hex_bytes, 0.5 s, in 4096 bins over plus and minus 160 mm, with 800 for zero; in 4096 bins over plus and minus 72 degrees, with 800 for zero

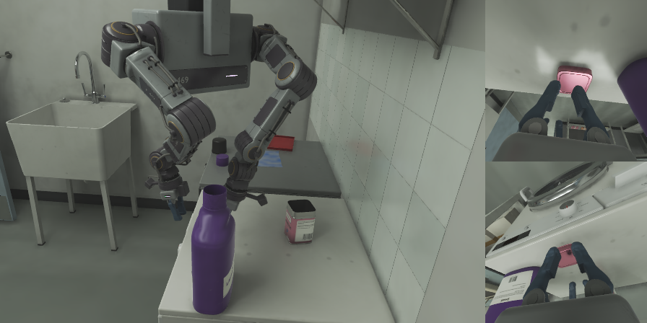R -165 560 895, 23 97 -5, 22 0 98, 18. L -27 560 864, -24 97 5, -22 0 -98, 18. Base. Camera 639, 2 39 92, 100 -4 0

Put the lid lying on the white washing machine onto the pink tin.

800800800800800800C0C800800800800800800BFD9357018F2
